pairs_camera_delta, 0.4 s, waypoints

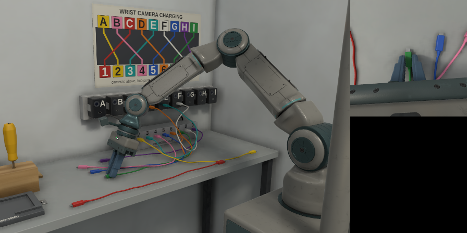R -198 175 991, -35 94 -4, -58 -19 79, 12. Camera 401, 2 -98 -21

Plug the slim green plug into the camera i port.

position x=+6 y=-8 z=+1 rotation rx=+0.0 ry=+2.0 rz=+0.4 grip=-12
